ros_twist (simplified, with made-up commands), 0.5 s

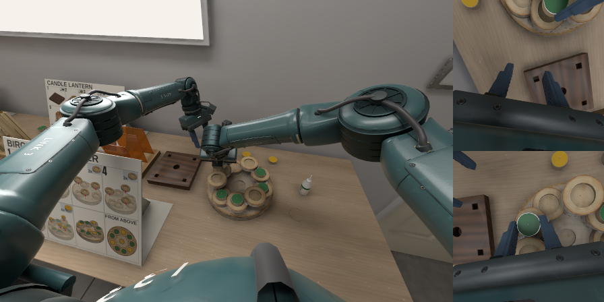R 529 121 103, 49 4 -87, 10 -99 1, 36. L 605 215 120, -13 -23 -96, -87 49 0, 49. Base. Head 12 42. Camera 111 17 545, 72 15 -67, 20 -98 0

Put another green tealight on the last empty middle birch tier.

right_twist: {linear: {x: 0.000, y: 0.001, z: -0.046}, angular: {x: 0.00, y: 0.00, z: 0.00}}
right_gripper: {position: 0.025}
left_twist: {linear: {x: 0.000, y: 0.000, z: 0.000}, angular: {x: 0.00, y: 0.00, z: 0.00}}
left_gripper: {position: 0.049}
cmd_vel: {linear: {x: 0.000, y: 0.000}, angular: {z: 0.000}}
head: {pan: 0.00, tilt: 0.00}
